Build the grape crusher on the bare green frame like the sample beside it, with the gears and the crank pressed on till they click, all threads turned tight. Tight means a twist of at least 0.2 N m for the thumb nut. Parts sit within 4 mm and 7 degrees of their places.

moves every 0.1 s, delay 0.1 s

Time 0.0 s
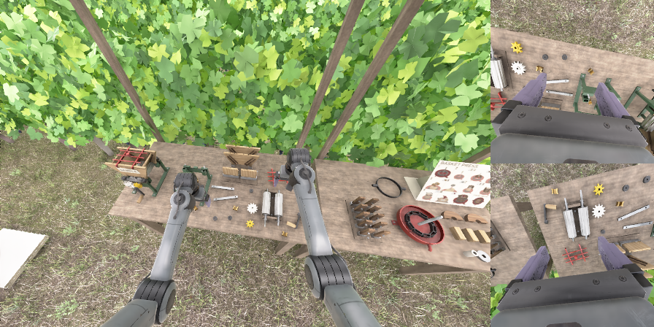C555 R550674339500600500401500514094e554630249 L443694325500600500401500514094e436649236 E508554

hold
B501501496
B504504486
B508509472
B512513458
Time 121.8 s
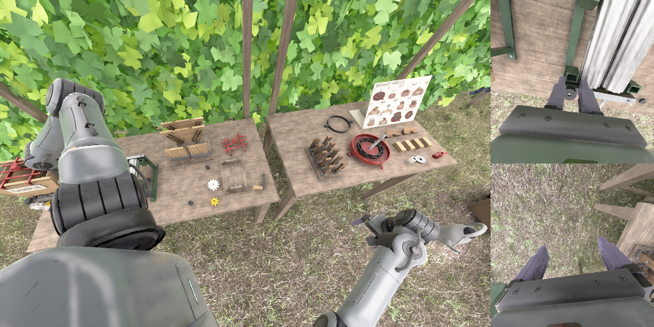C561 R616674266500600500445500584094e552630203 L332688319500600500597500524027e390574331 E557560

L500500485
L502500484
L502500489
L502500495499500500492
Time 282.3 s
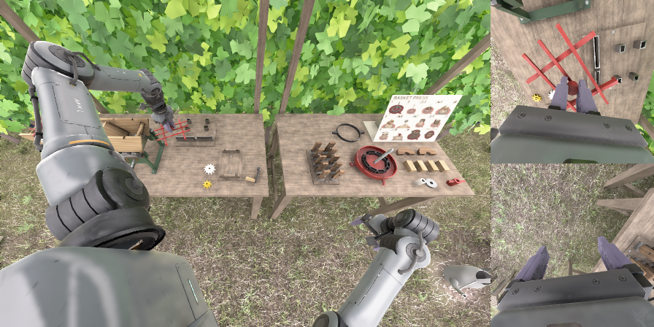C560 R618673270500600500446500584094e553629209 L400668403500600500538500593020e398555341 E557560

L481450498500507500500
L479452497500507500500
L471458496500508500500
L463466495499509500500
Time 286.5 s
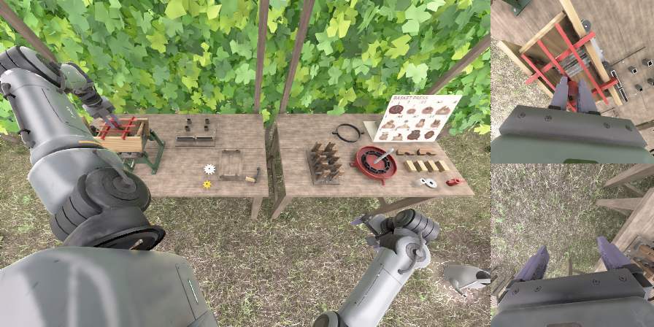C559 R618673271500600500446500584094e553629208 L341653395500600499570501571020e388553334 E557560

hold
hold
L501502499503501499500
L501500499504501499500
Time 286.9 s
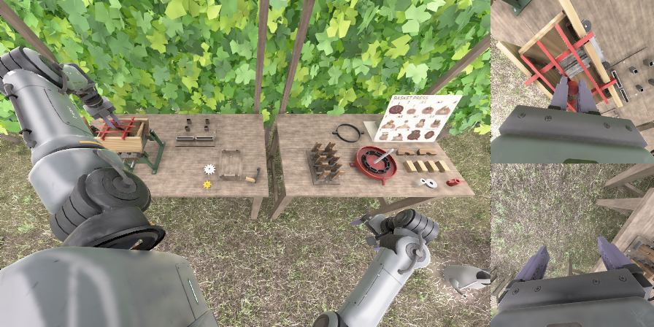C559 R618673271500600500446500584094e553629208 L341653395500600499570501571020e388554334 E557560

L501498499504501499500
L500495500503501500500
L500496501
hold
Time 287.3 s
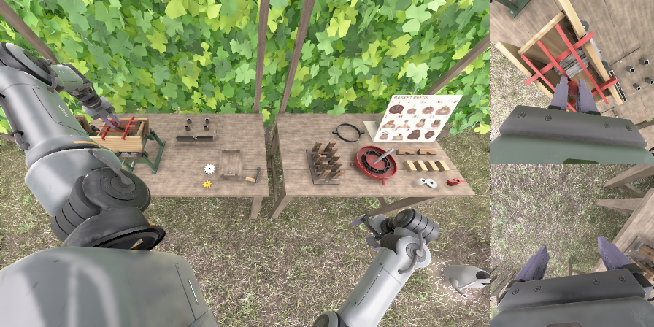C560 R618673270500600500446500584094e553629209 L341652395500600504571497570020e387550331 E557560

L500499500
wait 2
L500500500501500500500
L500503500502500500500
L500505500
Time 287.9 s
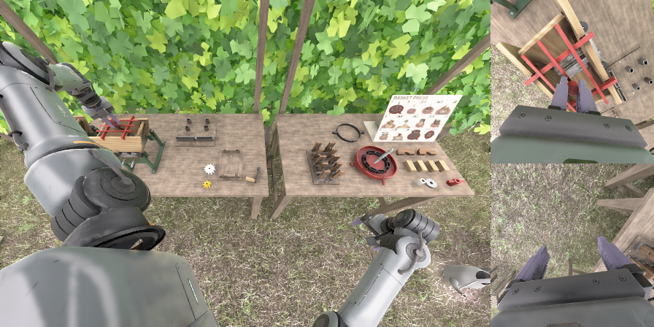C560 R618673271500600500446500584094e553629209 L341652395500600505571497570020e386550331 E557560

L500505500
L500503500500500501500
L500501500
hold
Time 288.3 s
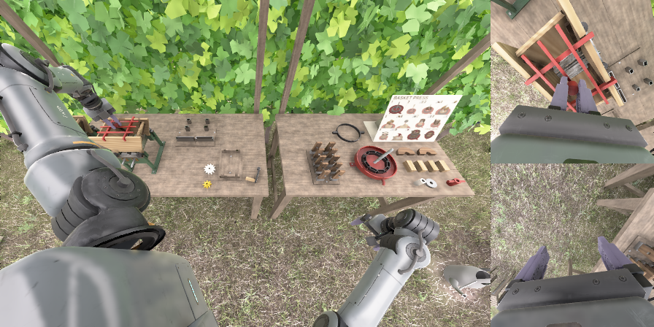C560 R618673270500600500446500584094e553629209 L341654395500600506571496570020e386550331 E557560

hold
L500501500500500500513
hold
hold
hold
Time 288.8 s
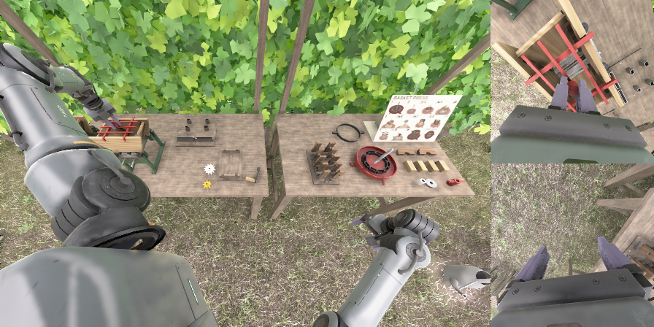C560 R618673271500600500446500584094e553629208 L341654395499600505571497570020e386550331 E557560

hold
L500500500
hold
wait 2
L501487500
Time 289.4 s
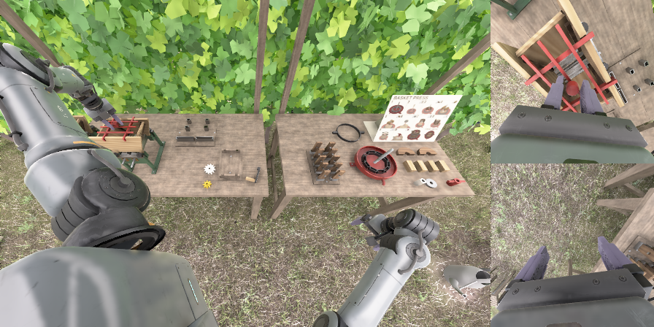C560 R618673270500600500446500584094e553629208 L341655395499600505571497570033e386550331 E557560

L505475499500502500505
L520475495500509500500
L538484491499515500510
L549493489499517499500
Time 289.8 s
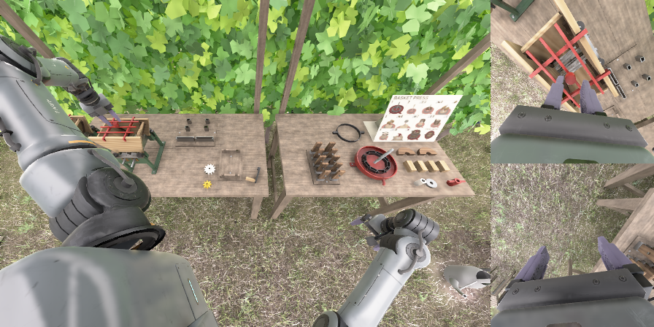C559 R618673271500600500446500584094e553629208 L345647394499600506575497566033e387542329 E557560

L552498489499517499509
L553500488499518500500
L553500488499518500505
L552502488499517499500
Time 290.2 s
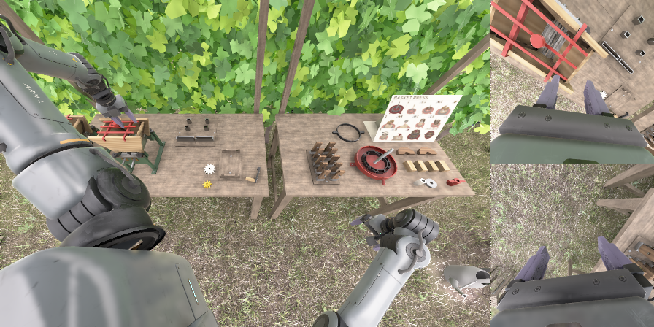C560 R618673271500600500446500584094e553629209 L367645389500600505590498543048e392529326 E557560

L551506489499518499505
L549513489499519500500
L547520489499519500505e506503508
L543529490500518500500
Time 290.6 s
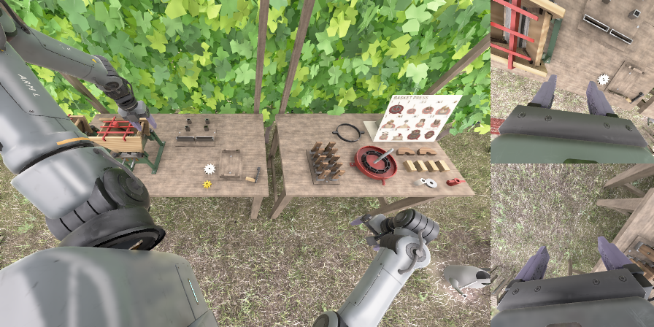C560 R618673271500600500446500584094e553629208 L389648384501600503599498517058e397523326 E557560

L538535491500518500504
L534540492499518500500
L532541493499517500505
L531542493500517501500
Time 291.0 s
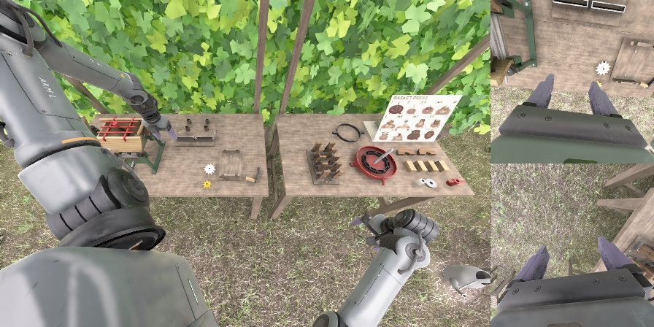C560 R618673270500600500446500584094e553629208 L405660380502600502600498492067e399531333 E557560

L531543493500517501505
L531543493500518500500
L531542493500517500505
L531542493500517500500
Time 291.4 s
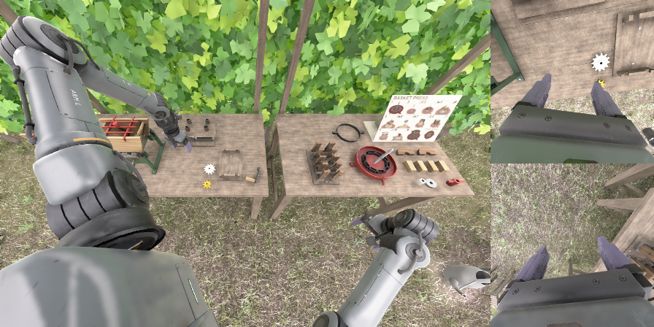C560 R618673270500600500446500584094e553629208 L420681377501600501593499463077e401547341 E557560

L531542492500517501504
L531542493500517501500
L531542493500517500505
L530541493500517500500
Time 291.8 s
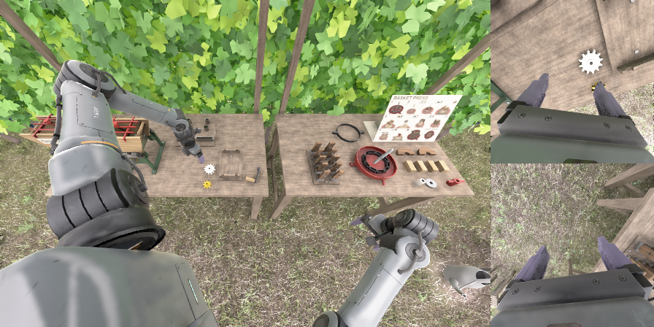C560 R618673270500600500446500584094e553629208 L434700374501600500580500440086e401569345 E557560

L528539493500516501500
L520532496500511500500
L511524498500506500500
L503512500
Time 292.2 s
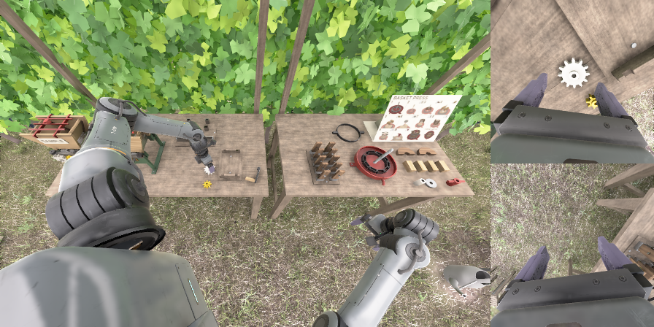C560 R618673270500600500446500584094e553629208 L446717371500600499565499424091e405591343 E557560

L501504500
hold
hold
hold
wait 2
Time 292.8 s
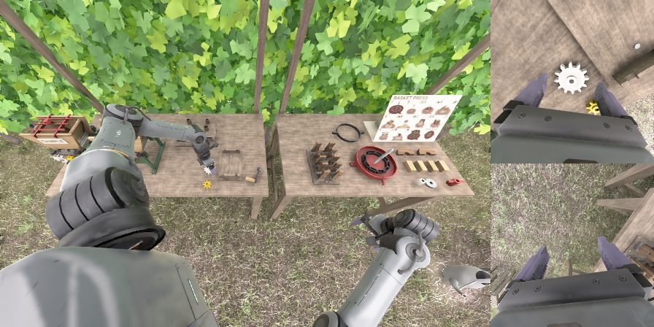C560 R618673270500600500446500584094e553629208 L447720371500600500563500423091e406595342 E557560

L499508500
L499516500500500500489
L500517500
L500514500
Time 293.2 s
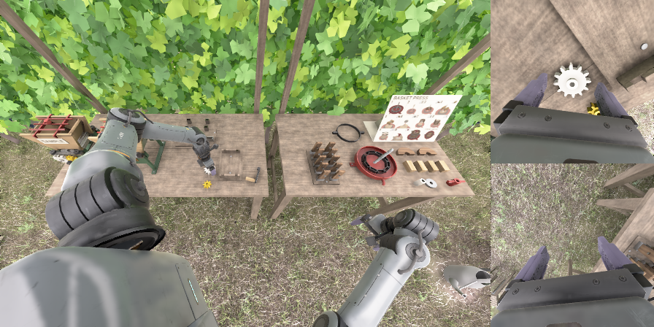C560 R618673270500600500446500584094e553629208 L446725371500600499563500423091e407598342 E557560

L499508501
L499503500
hold
L500500500500500500460
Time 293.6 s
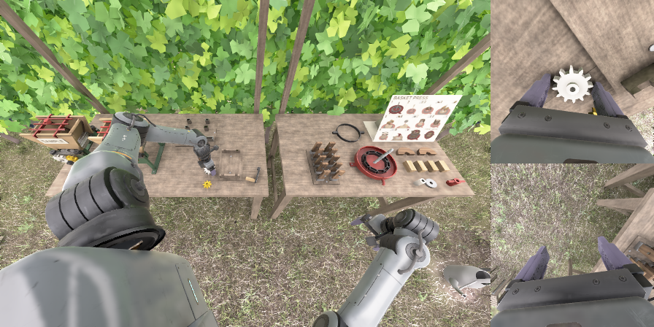C560 R618673271500600500446500584094e553629208 L446727371500600500563500423080e408601341 E557560

L500500500500500500460
L500500500500500500490
L500500500500500500490
L500500500500500500490
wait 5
L500493500
L500488500
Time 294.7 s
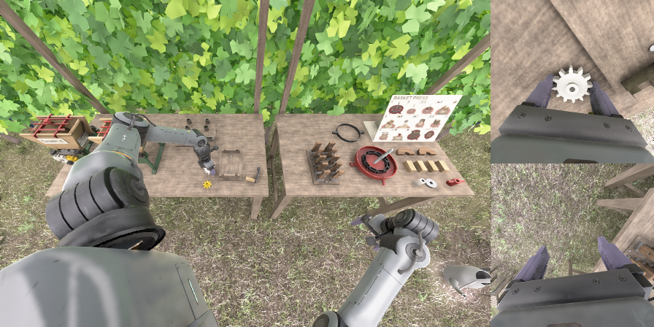C560 R618673270500600500446500584094e553629208 L446728371500600500563500423069e408601341 E557560

L500490501
hold
hold
hold
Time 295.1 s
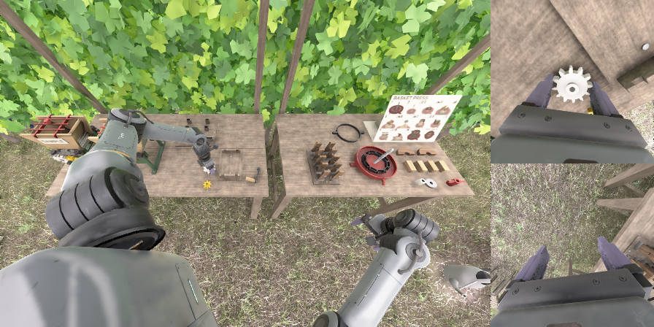C559 R618673271500600500446500584094e553629208 L446724371500600500563500423069e407598341 E557560

hold
Le498503498
Le494508494
Le492511491
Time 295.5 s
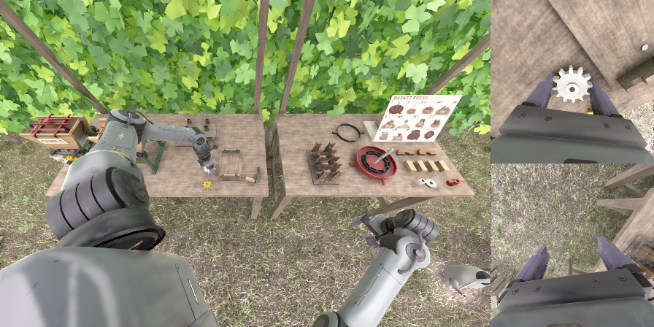C560 R618673270500600500446500584094e553629208 L446724371500600500563500423069e407599341 E557560

Le493512490
Le493513489
Le493515487
Le494516487
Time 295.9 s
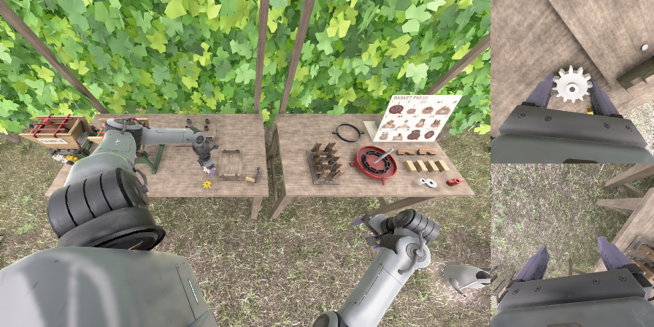C560 R618673271500600500446500584094e553629209 L446724371500600500563500423069e404604337 E557560

Le494517485
Le495519484
Le497520483
Le498521482
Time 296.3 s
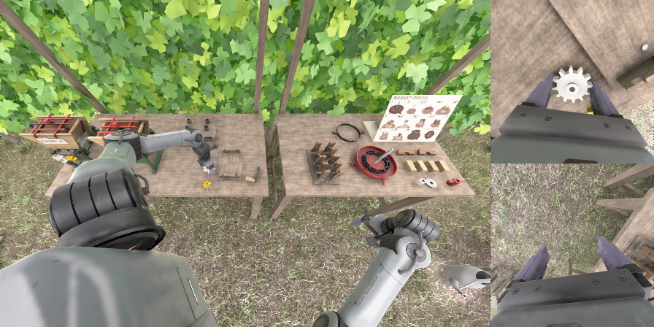C560 R618673270500600500446500584094e553629209 L446724371500600500563500423069e401611331 E557560

Le500521482
Le502521481
Le504521481
Le504517485
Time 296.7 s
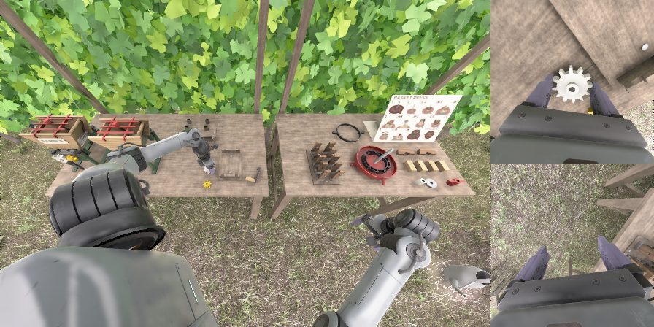C560 R618673271500600500446500584094e553629209 L446724371500600500563500423069e401621323 E557560

hold
hold
L499498500501500499500
L490492498502496496500
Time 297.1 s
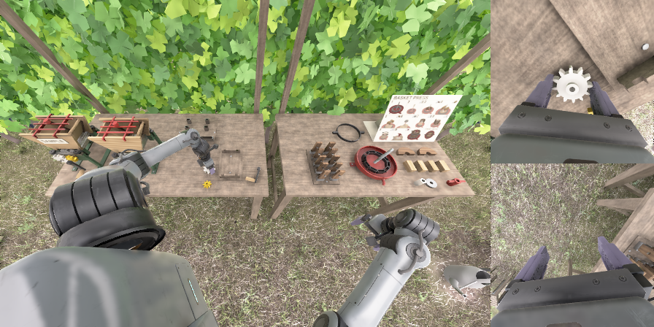C560 R618673271500600500446500584094e553629208 L446724371500600500563500423069e402625319 E557560

L479484496504492492500
L468475495507489488500e454486463
L462470494508486485500e453486449
L459467494508485484500e458487443
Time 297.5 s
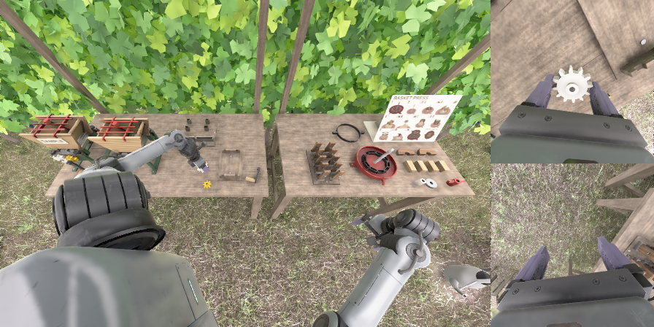C559 R618673271500600500446500584094e553629208 L436715369513599508573496431069e389621310 E557560

L459466495509485484500e467488441
L459466495509485485500e476490441
L459466496509485485500e488499441
L458466496509485484500e503513441
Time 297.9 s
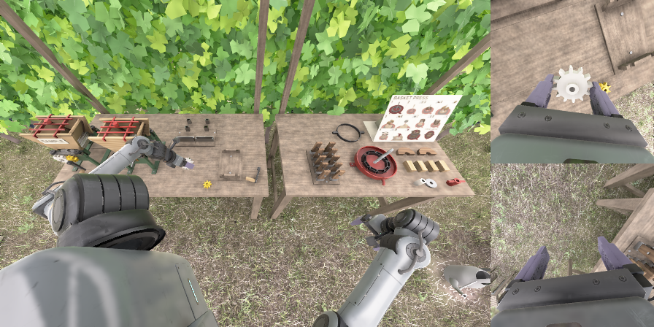C560 R618673270500600500446500584094e553629209 L418700367532591526584485448069e374615285 E557560

L457467494509485484500e512518447
L456470493509485483500e517518456
L455474494510485484500e515512465
L451480494512484486500e512507468
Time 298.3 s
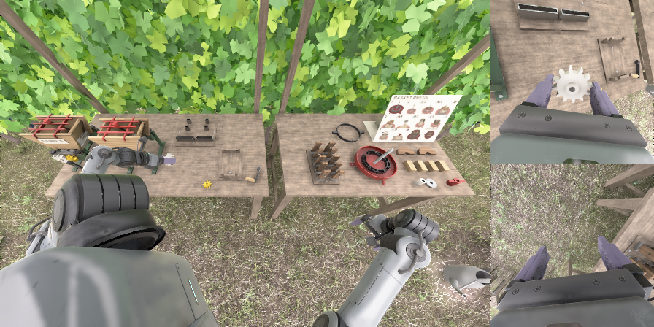C560 R618673270500600500446500584094e553629209 L401687365543579544589473463069e377621262 E557560

L448485494514484489500e512506471
L446490494516484491500
L445494494517484492500
L445496493516485492500
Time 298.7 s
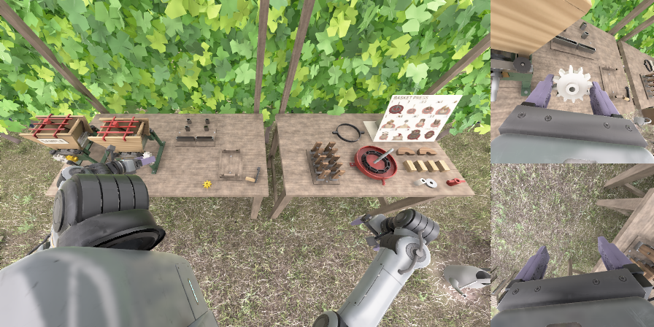C560 R618673270500600500446500584094e553629209 L375680362541557572590462479069e382623250 E557560

L444496493516485492500
L443496493516484492500e506508505
L445500493516484493500e504508511
L452513495518483494500e504510518
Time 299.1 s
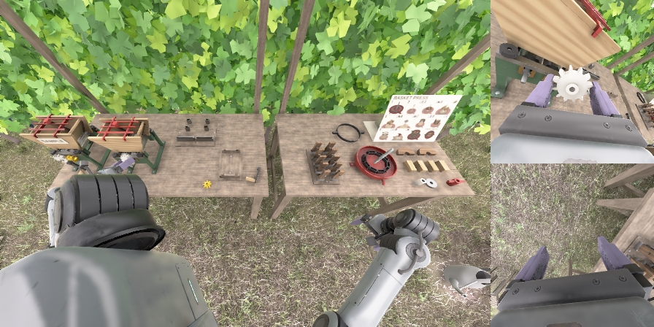C560 R618673270500600500446500584094e553629209 L353678359529536589589456488069e384626249 E557560

L460526496519482495500
L475535498518483496500
L488536501514487498500
L496525507508492499500
